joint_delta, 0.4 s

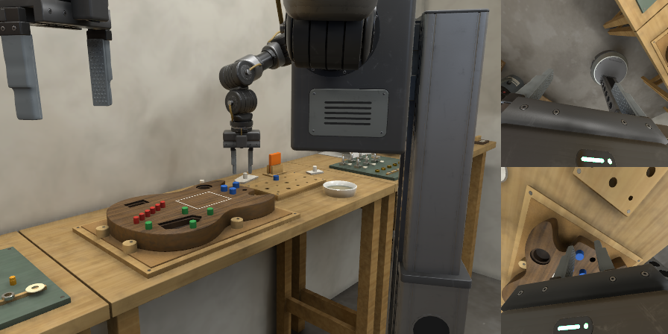R joints 92 66 -114 126 -71 -13 45, 366 -406 110, 0 -1 -100, -97 -23 0, 36. L joints 3 132 5 131 -65 36 140, 322 462 402, 0 0 -100, 0 -100 0, 110. Torso joints 835. Base. Camera 33 863 443, 23 -94 -24, -97 -23 -1

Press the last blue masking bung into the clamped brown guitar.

R523651496444494527298500 L501501500499499501499500 T499 B500500500
